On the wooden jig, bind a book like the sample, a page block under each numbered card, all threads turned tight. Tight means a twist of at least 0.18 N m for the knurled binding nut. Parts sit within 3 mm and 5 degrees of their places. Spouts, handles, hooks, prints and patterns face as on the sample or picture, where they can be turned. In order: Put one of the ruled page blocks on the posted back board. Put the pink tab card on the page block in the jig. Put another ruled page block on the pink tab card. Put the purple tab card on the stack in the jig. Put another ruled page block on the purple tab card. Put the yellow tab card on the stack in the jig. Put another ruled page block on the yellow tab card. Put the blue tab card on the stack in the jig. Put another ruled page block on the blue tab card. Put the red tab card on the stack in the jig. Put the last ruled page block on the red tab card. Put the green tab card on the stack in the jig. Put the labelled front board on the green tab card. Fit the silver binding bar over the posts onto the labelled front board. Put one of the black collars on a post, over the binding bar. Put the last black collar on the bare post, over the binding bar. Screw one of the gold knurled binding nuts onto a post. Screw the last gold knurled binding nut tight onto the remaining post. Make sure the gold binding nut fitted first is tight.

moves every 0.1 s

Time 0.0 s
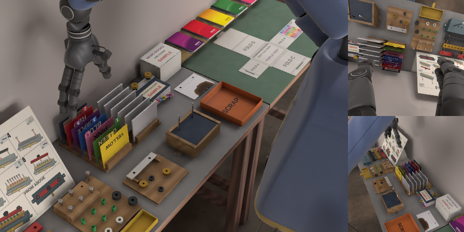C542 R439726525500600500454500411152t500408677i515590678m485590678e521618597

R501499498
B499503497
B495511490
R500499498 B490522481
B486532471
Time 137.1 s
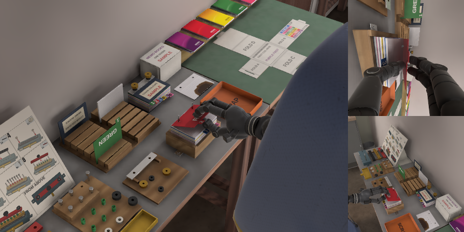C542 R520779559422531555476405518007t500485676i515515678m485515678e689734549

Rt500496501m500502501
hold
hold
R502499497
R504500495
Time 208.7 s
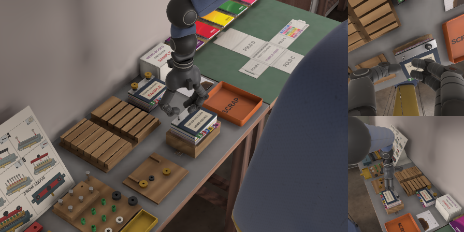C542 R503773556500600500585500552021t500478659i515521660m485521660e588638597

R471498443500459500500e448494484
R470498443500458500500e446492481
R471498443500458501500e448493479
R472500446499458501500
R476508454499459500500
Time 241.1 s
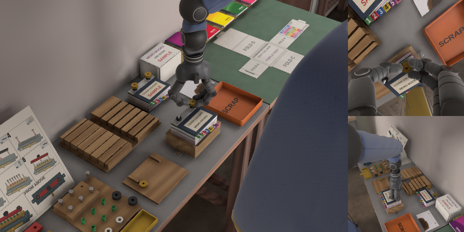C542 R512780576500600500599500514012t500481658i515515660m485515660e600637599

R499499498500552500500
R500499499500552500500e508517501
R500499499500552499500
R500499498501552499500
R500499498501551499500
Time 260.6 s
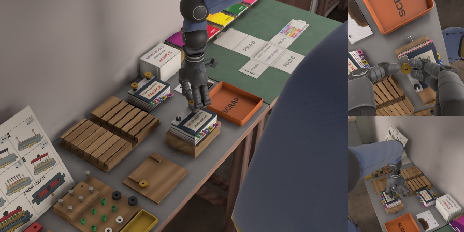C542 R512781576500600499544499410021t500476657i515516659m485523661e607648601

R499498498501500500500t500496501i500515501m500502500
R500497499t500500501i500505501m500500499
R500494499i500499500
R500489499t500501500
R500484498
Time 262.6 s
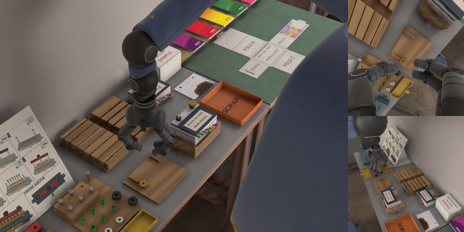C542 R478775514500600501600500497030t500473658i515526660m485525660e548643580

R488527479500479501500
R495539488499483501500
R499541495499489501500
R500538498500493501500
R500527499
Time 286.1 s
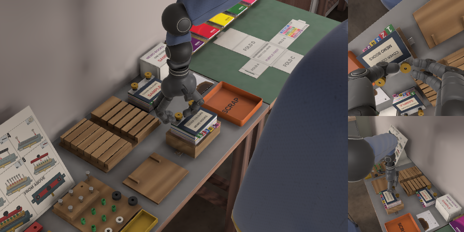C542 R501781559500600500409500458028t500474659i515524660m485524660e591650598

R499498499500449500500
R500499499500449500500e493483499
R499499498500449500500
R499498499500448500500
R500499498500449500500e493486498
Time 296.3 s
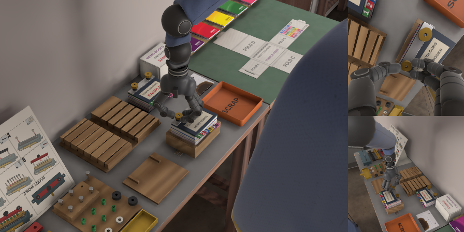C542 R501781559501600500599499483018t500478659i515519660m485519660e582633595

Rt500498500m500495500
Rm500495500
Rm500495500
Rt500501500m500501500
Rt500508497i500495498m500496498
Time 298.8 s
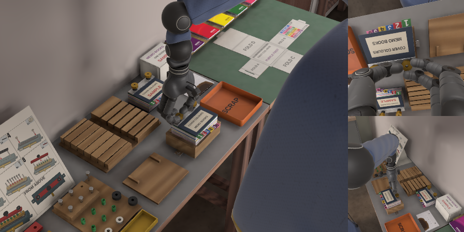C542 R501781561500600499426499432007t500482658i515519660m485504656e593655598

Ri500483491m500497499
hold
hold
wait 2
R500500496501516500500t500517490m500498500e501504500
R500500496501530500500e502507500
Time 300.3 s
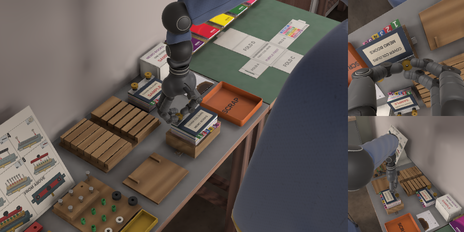C542 R501780561500600500410500456008t500482658i515519660m485505657e594656598

hold
Ri500482489m500498499
hold
R500499499500500500500
hold
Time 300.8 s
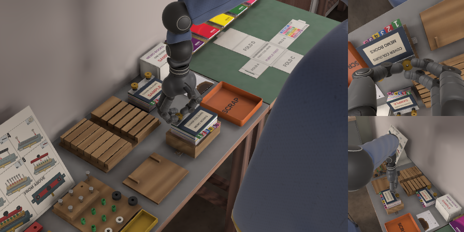C542 R501781561500600500411500454008t500483658i515520660m485506657e594656598

hold
hold
Rt500516489m500498500
R500499499500500500500
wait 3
R500499496500503499500t500510494i500488494m500499501
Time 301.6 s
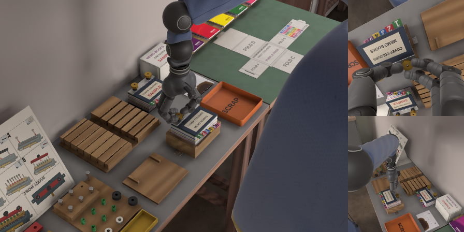C542 R501781561499600500412499453008t500483658i515520660m485506657e595656598

R499499494501506499500t500502499i500497499m500499500
R499499494t500499500i500501500m500501500
R500499495500504500500t500498500i500502500m500503500
Rt500497500i500504500m500504500
R500498496500502500500t500495500i500506500m500510501
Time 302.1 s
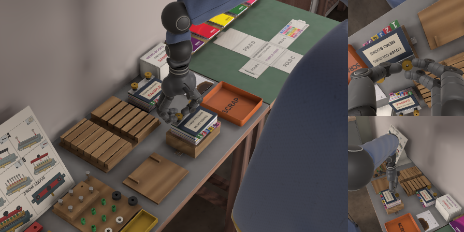C542 R501780561500600500409500459013t500479658i515522660m485507657e594657598

R500494496t500491500i500510500m500518502e498494500
R500490497t500494500i500507500m500522503e496486500
R500488499t500497500i500501500m500513502e497483500
R501488501i500496500m500504501e499483502
R505492505t500501500m500498501e505488503
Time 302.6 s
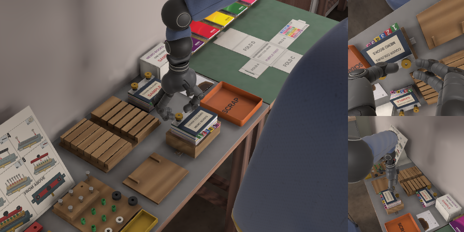C542 R501776560500600500409500459034t500472658i515529660m485528660e593650598

R508496510
R512497516
R516499519i500499500
R518499521
R517499521
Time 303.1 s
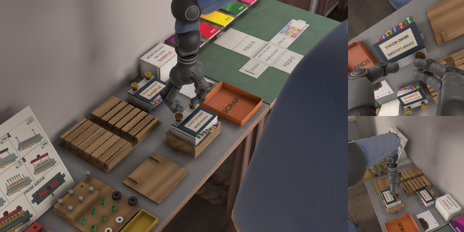C542 R508776569500600500409500459030t500473658i515526660m485525660e602648600

R514499518
R511500512
R506502506
R502505502e500503500
R500508500e497504501
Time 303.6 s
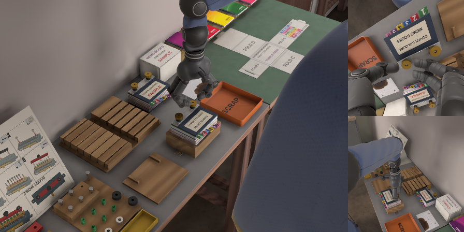C542 R513777576500600500409500459030t500473658i515526660m485525660e607648601

R500509499t500503500i500496500m500496500
R500507498t500504500i500495500m500495500
R500502499t500504500i500495500m500495500
Rt500503500i500495500m500495500
Rt500503500i500495500m500495500
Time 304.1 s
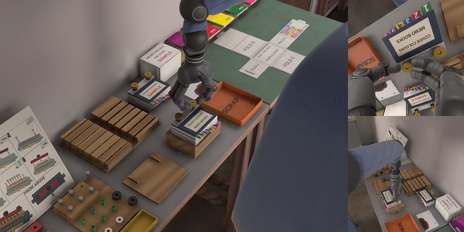C542 R513781576500600500409500459020t500477659i515520660m485520660e607650601

Rt500503500i500495500m500495500
Rt500504500i500500499m500495500
Rt500502498i500497498m500497498
Rt500509494i500492495m500493495
R500499498500502500500t500511493i500489495m500490494
R499499498500512500500m500491495
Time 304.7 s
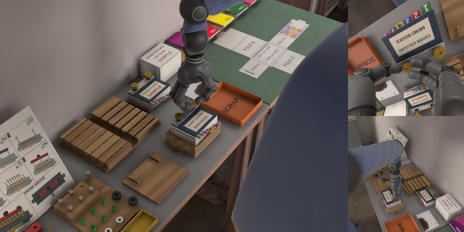C542 R513781576500600500408500460013t500481657i515517659m485515659e607650601

R499498498500521500500t500511494i500489495m500490495
R499498498500526500500t500513493i500489495m500490495
R500498499501527500500t500514492i500489494m500489494e503508500
R499498499501526500500i500488494m500488494
R499498498500526500500t500516491i500486493m500486493
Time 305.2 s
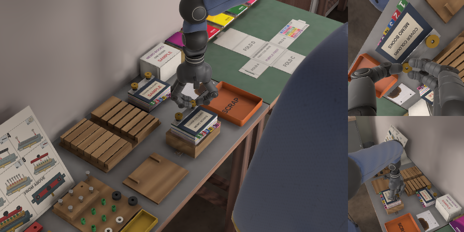C542 R513781576500600500400500502011t500481657i515515659m485515659e608654601

R499498498500526500500e503506500
R500499498500525500500
R500499498500520500500
R500499499500491500500
Rt500517491i500488493m500483492
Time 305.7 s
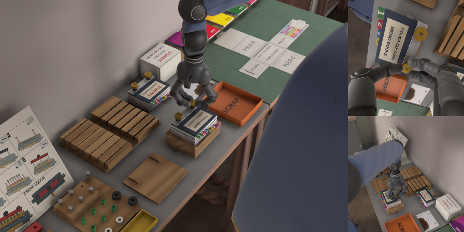C542 R513781575501600500404501527011t500481657i515513660m485516660e608656601

hold
hold
hold
R500499499500509501500
R500499499500515501500
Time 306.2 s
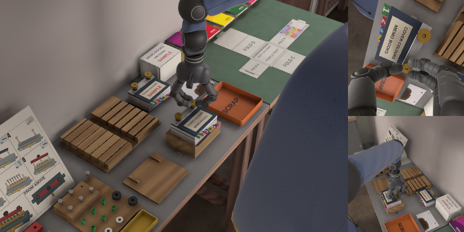C542 R513781575501600500404501528011t500481658i515513660m485516660e609656601

R500499499500512501500
hold
hold
hold
R500499499500502501500t500513493i500491494m500487493
R500499499501503501500t500504498i500497498m500495498
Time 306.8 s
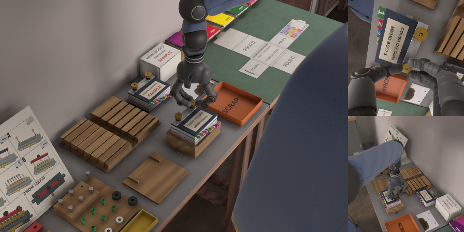C542 R513781575501600500406501533011t500481658i515513660m485516660e609657601

Rt500499500i500501500m500500501
R500499499500503501500t500498500i500502500m500501500
R500499499500503501500t500497500i500504500m500502500
R500499500500503500500t500496500i500505500m500503499
R500496500500502500500t500488502i500516500m500512499e500498500
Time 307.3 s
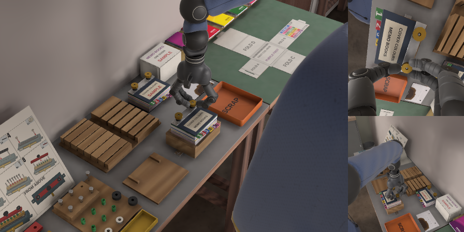C542 R513781575500600500407500537018t500477658i515516660m485520661e610657601

R500491499t500486502i500520499m500516499e503493501
R500482498t500491502i500518499m500511500e504489501
R501474499i500507500e502478501
R502466502t500500499i500500501e503465501
R505464505e506467500
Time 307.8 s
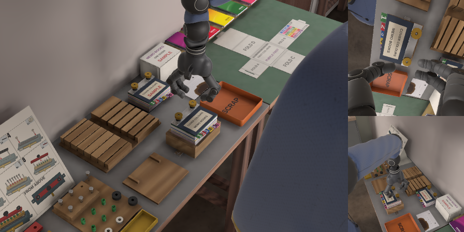C542 R513771576499600501407499538046t500465660i515535660m485533660e611647601

R509465512i500498500e517476501
R513471518e519475500
R516481521e517474499
R515488519e516480499
R510493513
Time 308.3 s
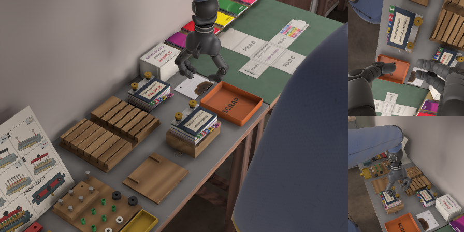C542 R520759585499600500407499538045t500465659i515533660m485533660e619633601

R506497508
R502499503
R501499500
hold
hold
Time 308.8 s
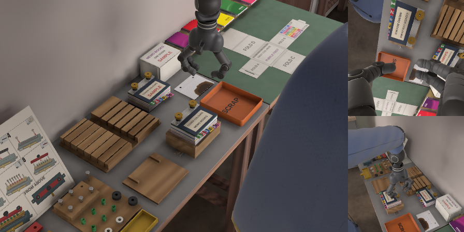C542 R521758588500600500407500538045t500465659i515533660m485533660e621633601

hold
hold
hold
hold
hold
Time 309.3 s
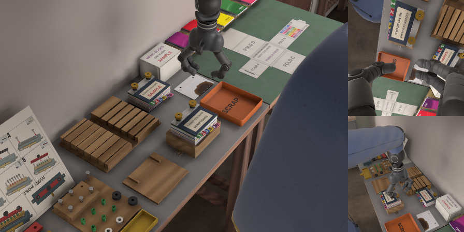C542 R521758588500600500407500538045t500465659i515533660m485533660e621633601

done
